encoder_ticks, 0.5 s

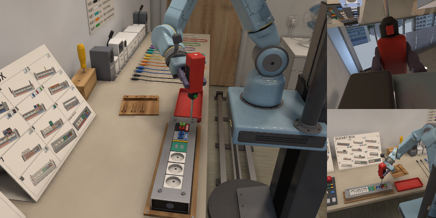R joints 2 26 31 125 50 68 19, 348 316 1070, -39 82 -41, -90 -43 0, 41. Torso joints 535. Base. Camera 332 1052 1405, 10 -86 -50, -99 -12 1
2068,2347,2405,3474,2620,2826,2265,41,535,0,0,2048

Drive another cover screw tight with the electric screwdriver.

2156,2345,2382,3535,2563,2872,2185,32,535,0,0,2048
